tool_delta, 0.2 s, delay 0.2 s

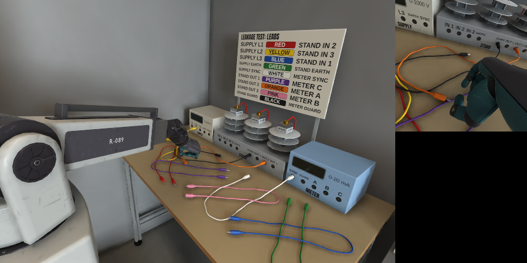R -42 495 903, -21 92 33, 92 7 39, 3, tips 17 32 104, 18 64 105, 6 36 86, -9 32 78, -18 32 70. Base. Camera 557, 0 38 92, 100 -1 0

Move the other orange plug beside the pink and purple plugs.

R515501548491501523501t500500500i500500500m500500500r499499500l500500500 B500500500
